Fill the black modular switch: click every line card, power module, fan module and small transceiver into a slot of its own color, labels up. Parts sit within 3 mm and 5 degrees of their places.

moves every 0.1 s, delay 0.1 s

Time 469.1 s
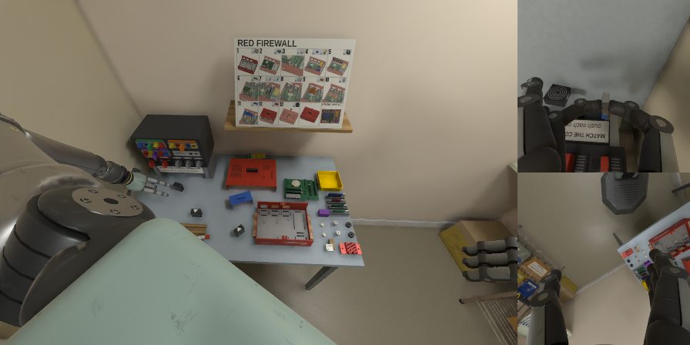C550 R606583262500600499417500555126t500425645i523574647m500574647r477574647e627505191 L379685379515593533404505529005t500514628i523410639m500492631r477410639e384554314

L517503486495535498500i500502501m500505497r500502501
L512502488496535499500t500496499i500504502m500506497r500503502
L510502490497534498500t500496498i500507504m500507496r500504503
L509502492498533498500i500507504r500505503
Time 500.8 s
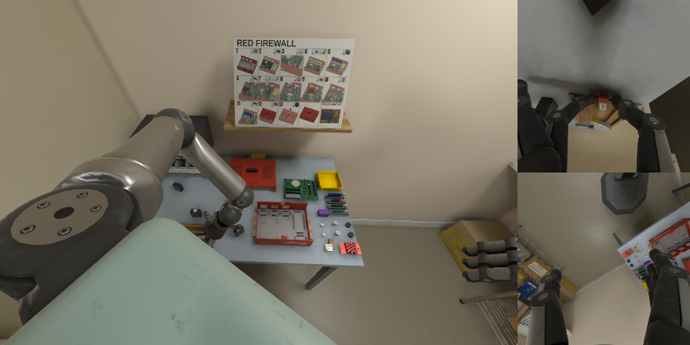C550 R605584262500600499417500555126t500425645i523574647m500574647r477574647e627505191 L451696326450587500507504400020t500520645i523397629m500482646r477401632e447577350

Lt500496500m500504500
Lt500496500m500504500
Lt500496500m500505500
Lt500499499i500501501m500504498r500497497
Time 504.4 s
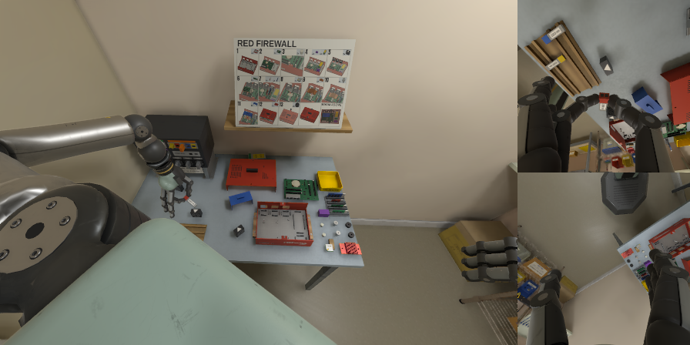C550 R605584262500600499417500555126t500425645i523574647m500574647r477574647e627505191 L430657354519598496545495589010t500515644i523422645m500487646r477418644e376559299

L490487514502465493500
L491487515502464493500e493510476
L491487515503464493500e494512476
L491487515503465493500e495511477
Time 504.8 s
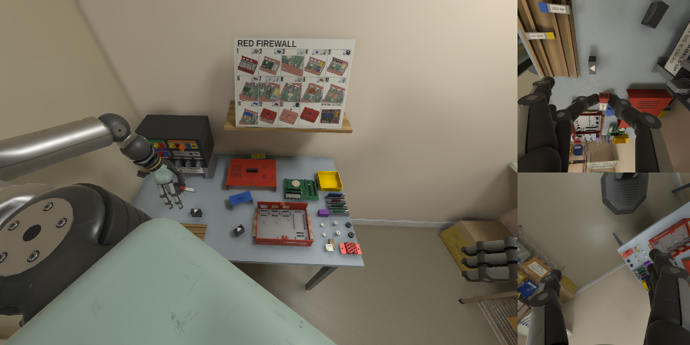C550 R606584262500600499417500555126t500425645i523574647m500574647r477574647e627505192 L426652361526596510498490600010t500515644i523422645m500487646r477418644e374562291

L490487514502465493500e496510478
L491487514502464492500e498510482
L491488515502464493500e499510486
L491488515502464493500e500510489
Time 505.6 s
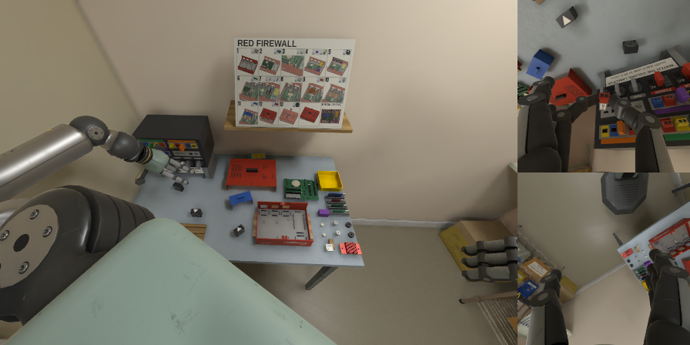C550 R606583262500600499417500555126t500425645i523574647m500574647r477574647e627505192 L417641376517589543410496544010t500515644i523422645m500487646r477418644e372570278

L494491515502475495500e503501512
L496493517501482497500e503499517
L498496519501490498500
L500498519500496499500
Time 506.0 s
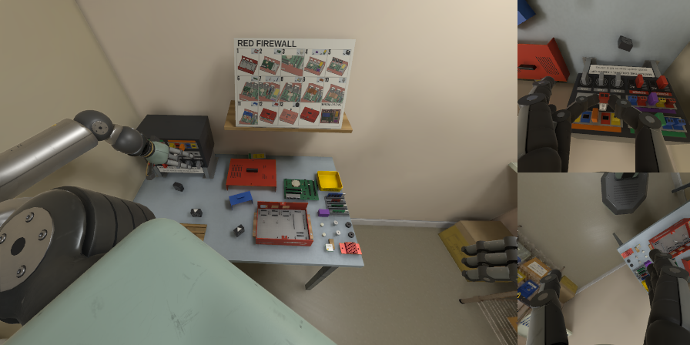C550 R606584262500600499417500555126t500425645i523574647m500574647r477574647e627505192 L414638383506586550400503507010t500515644i523422645m500487646r477418644e373571282

L500498512500499500500
L500498504
L500499499
hold
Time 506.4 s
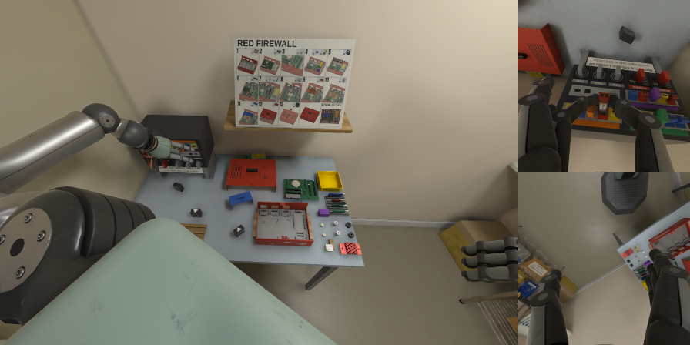C550 R605584262500600499417500555126t500425645i523574647m500574647r477574647e627505191 L414637389505586550400504504010t500515644i523422645m500487646r477418644e374569287

hold
hold
hold
hold
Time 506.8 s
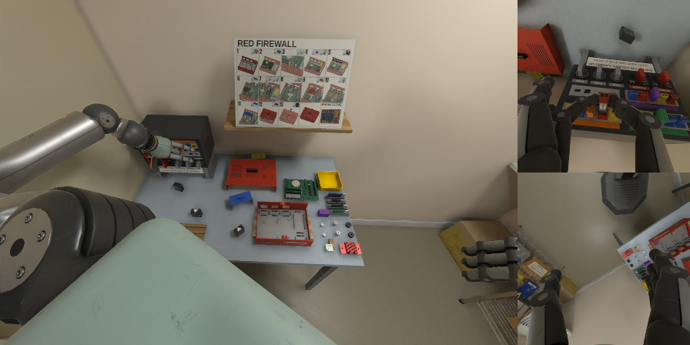C550 R606584262500600499417500555126t500425645i523574647m500574647r477574647e627505192 L414637389505586550400504504010t500515644i523422645m500487646r477418644e374569288

hold
L501498497
Lt500491496m500511496
hold
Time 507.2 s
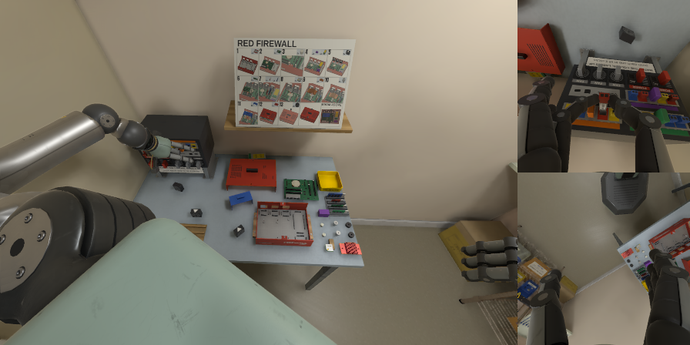C550 R605584262500600499417500555126t500425645i523574647m500574647r477574647e627505191 L414637389505586550400503504010t500515644i523422645m500487646r477418644e374569287

hold
L500498500501500501500
L499497501502500501500
L499497501
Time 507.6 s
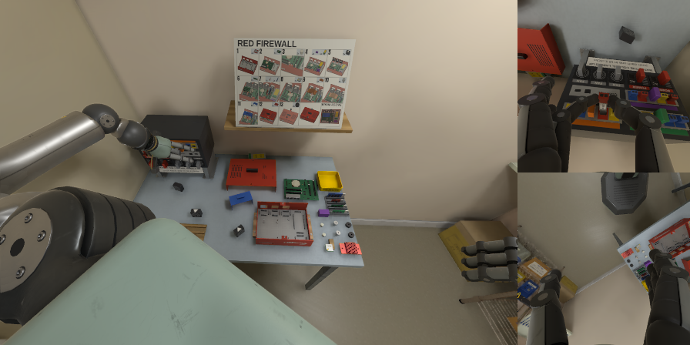C550 R606584262500600499417500555126t500425645i523574647m500574647r477574647e627505192 L414637389504586551400503504010t500514644i523422645m500487646r477418644e374569288

L499497500502501501500
L500497500
hold
hold
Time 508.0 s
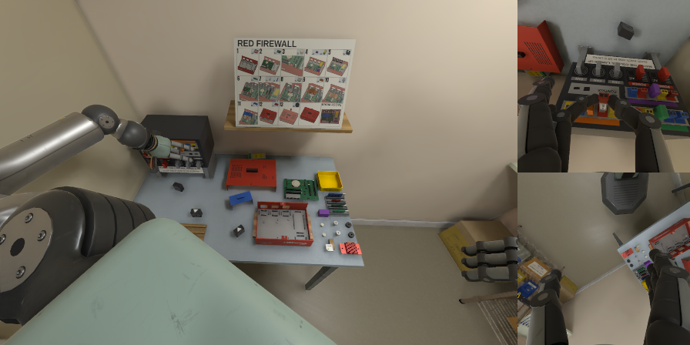C550 R605584262500600499417500555126t500425645i523574647m500574647r477574647e627505192 L414637389504585553400502505010t500514644i523422645m500486646r477418644e374569287

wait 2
L500499501
L501499504
L501499505
L500499504
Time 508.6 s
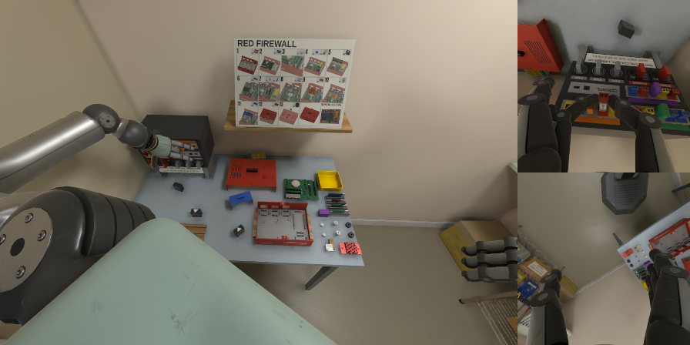C550 R606584262500600499417500555126t500425645i523574647m500574647r477574647e627505192 L414637391504585553400502505010t500514644i523422645m500486646r477418644e374569288

L500499502
hold
hold
hold
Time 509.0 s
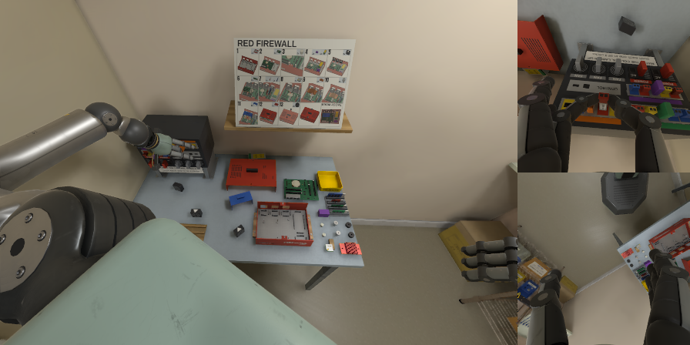C550 R605584262500600499417500555126t500425645i523574647m500574647r477574647e627505191 L414637392504585553400502505010t500514644i523422645m500486646r477418644e374568290

Lt500493497m500513495
hold
L500498501500500499500
L499498504501501498500
L499499505501502497500
L499499504500502497500
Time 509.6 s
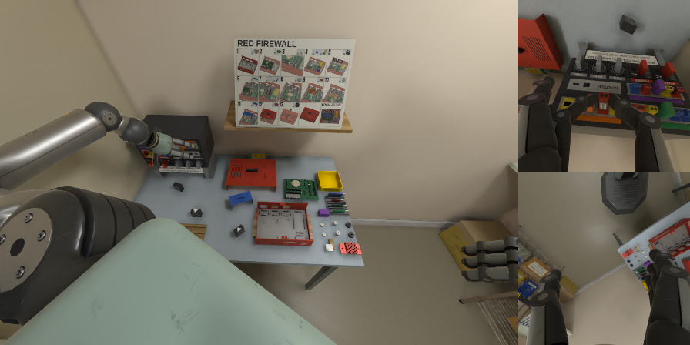C550 R605584262500600499417500555126t500425645i523574647m500574647r477574647e627505191 L414637394506585553400504506010t500514644i523422645m500487646r477418644e374568290

hold
hold
hold
L500499498
hold
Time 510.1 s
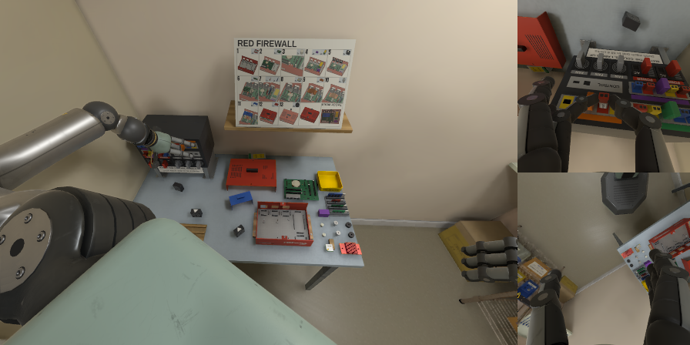C550 R606584262500600499417500555126t500425645i523574647m500574647r477574647e627505191 L414637395509585553400506507010t500515644i523422645m500487646r477418644e375568290

hold
L500499498
hold
hold
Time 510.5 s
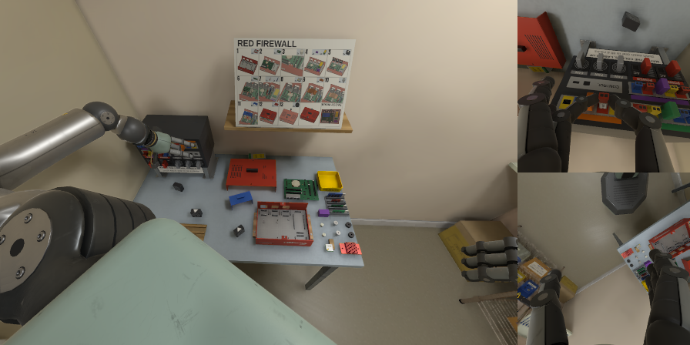C550 R605584262500600499417500555126t500425645i523574647m500574647r477574647e627505191 L413637395509585553400506507010t500515644i523422645m500487646r477418644e374568290

Lt500494498m500510496
Lt500498499m500503499
Lt500501500m500499500
hold
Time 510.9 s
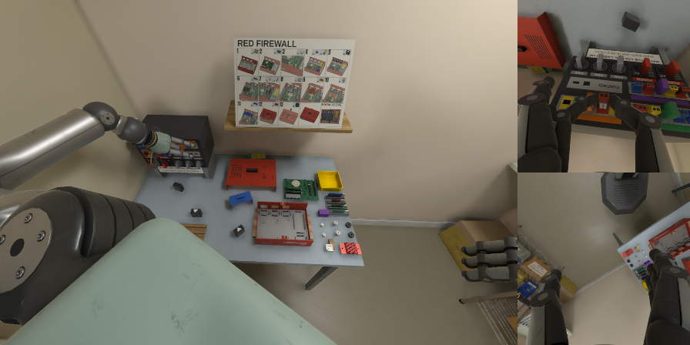C550 R605584262500600499417500555126t500425645i523574647m500574647r477574647e627505191 L413637395509585553400506507012t500515644i523422645m500486646r477418644e374568290

Lt500501500m500499500
Lt500501500
Lt500503500m500497500
Lt500505500m500496500
Lt500504500i500495498r500496498
Li500486492m500497500r500489493
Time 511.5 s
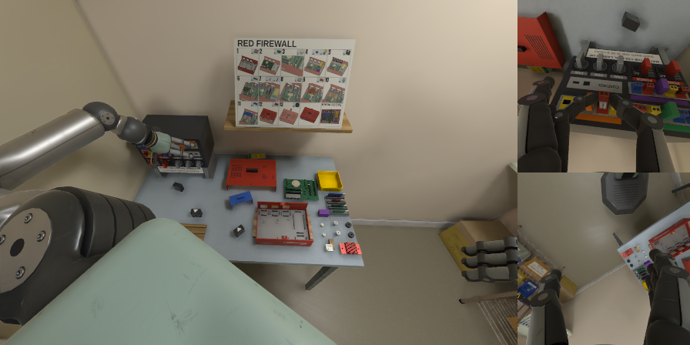C550 R605584262500600499417500555126t500425645i523574647m500574647r477574647e627505191 L413637395509585553400506507018t500518644i523422645m500483647r477418644e374568290

Lt500502501i500483489r500485490
Li500484489r500486490
L500499497i500488491r500490492
L500499490502504501500t500501500i500492494r500493494e498506489
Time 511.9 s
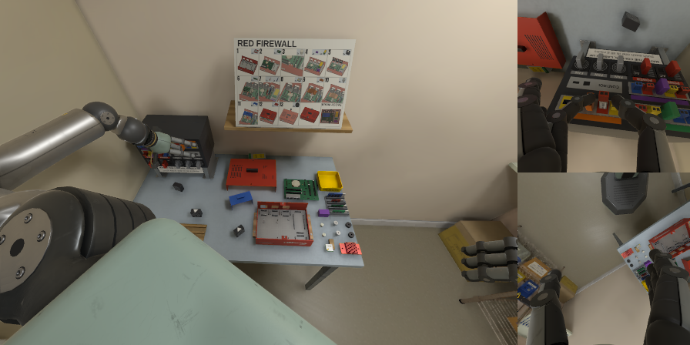C550 R605584262500600499417500555126t500425645i523574647m500574647r477574647e627505191 L413637395509585553400506507024t500521645i523407636m500480647r477405635e374568290

L501499483503508502500i500495496e497509481
L506499482503510502500
L512500484504511502500
L513501491503510502500i500499499
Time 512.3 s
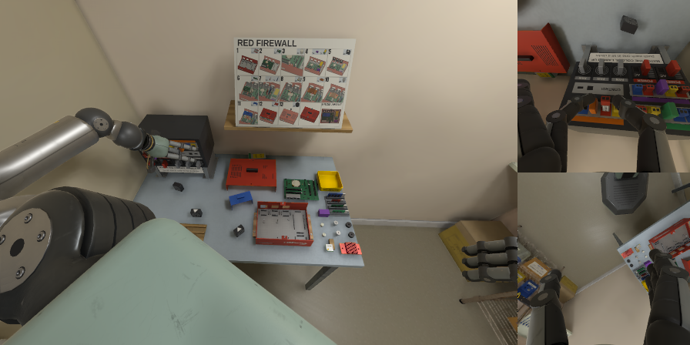C550 R606583262500600499417500555126t500425645i523574647m500574647r477574647e627505192 L415637389513583555402503519025t500522645i523398630m500480647r477398630e373571282

L511501499502507502500
L506500508
L502500514
L500499517
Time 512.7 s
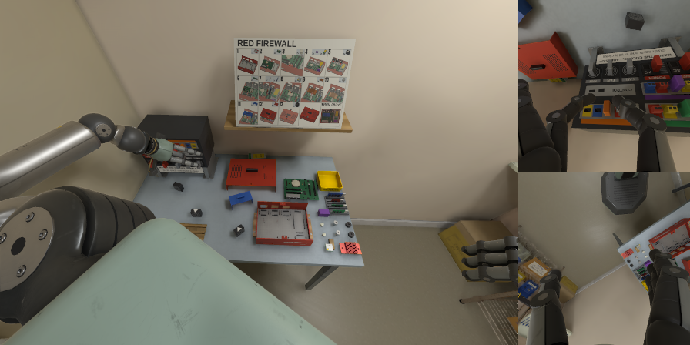C550 R606584262500600499417500555126t500425645i523574647m500574647r477574647e627505192 L419637389515582555404500527025t500522645i523398629m500480647r477398630e373570283

L500498519e504498518
L500499515e504500515
L501498513
L501497514
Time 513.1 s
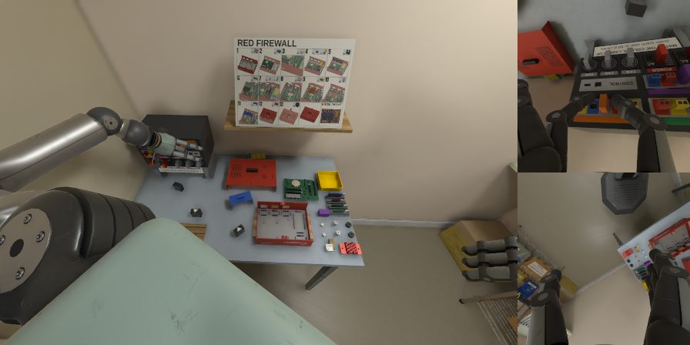C550 R606583262500600499417500555126t500425645i523574647m500574647r477574647e627505192 L419638397515582555404500527022t500520644i523398629m500480647r477398630e375569291

L502496517t500504502
L503496517t500506503
L504496516t500508503
Lt500510504
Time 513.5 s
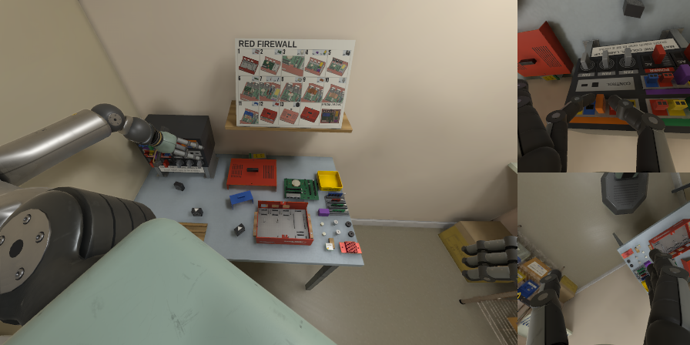C549 R606583263500600500417500555126t500425645i523574647m500574647r477574647e628505194 L418638400515583554403500526019t500516643i523398629m500480647r477398630e376568296

Lt500512504
L505496513t500513505
L505496503t500514505
L504497490t500514505
